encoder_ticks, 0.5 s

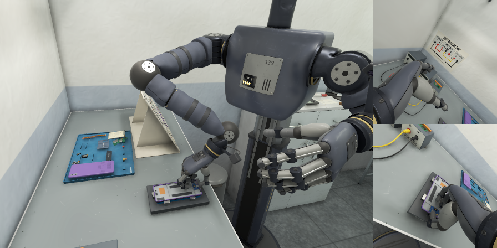R joints 81 5 -127 119 -133 97 -22, 355 -44 30, 0 0 -100, 85 -52 0, 18, tips 17 23 107, 17 69 108, 6 43 74, -10 40 66, -21 39 59. L joints 2 44 13 139 58 -57 83, 471 201 358, 35 -88 -32, -93 -37 -1, 96, tips 15 12 123, 21 -106 124, 4 -106 125, -13 -107 122, -28 -104 102. Torso joints 788. Base. Camera 805 311 555, -67 -60 -45, -69 73 5
2973,2104,599,3399,529,3147,1799,18,17,23,107,17,69,108,6,43,74,-10,40,66,-21,39,59,2075,2550,2191,3632,2710,1402,2987,96,15,12,123,21,-106,124,4,-106,125,-13,-107,122,-28,-104,102,788,0,0,2048

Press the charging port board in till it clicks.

2980,2110,602,3426,534,3161,1810,15,18,26,106,17,69,108,6,43,75,-10,40,66,-21,39,59,2075,2550,2191,3632,2710,1403,2987,96,15,12,123,21,-106,124,4,-106,125,-13,-107,122,-28,-104,102,788,0,0,2048
